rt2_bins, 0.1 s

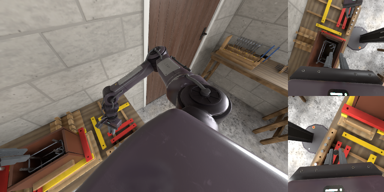R 382 -71 173, -10 36 -93, 96 27 0, 16. L 461 192 407, 0 -26 -97, -100 -1 0, 21. Base. Camera 104 -57 810, 38 -46 -80, -77 -64 0

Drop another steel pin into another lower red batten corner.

0 145 140 133 127 128 116 255 128 128 128 128 128 128 207 128 128 128
